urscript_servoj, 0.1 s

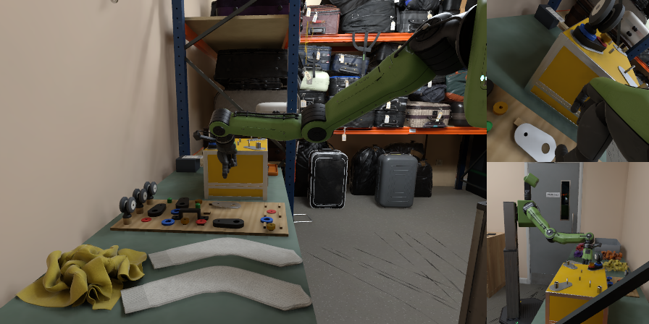R joints 32 47 54 -95 82, 427 -655 128, -7 2 -100, -38 -92 1, 37, tips 15 11 113, 15 82 114, 6 44 74, -10 40 66. Torso joints 781. Base. Camera 702 343 391, -31 -93 -20, -95 32 0
servoj([0.5588, 0.8128, 0.9381, -1.6639, 1.4329])
rq_move(158)
set_thumb([0.015, 0.011, 0.113])
set_index([0.015, 0.082, 0.114])
set_middle([0.006, 0.044, 0.074])
set_ring([-0.010, 0.040, 0.066])
set_torso([0.781])
set_base([0.000, 0.000, 0.0000])

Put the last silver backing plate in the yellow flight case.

servoj([0.5616, 0.8147, 0.9399, -1.6684, 1.4303])
rq_move(157)
set_thumb([0.015, 0.011, 0.112])
set_index([0.015, 0.083, 0.113])
set_torso([0.775])
set_base([0.000, 0.000, -0.0002])
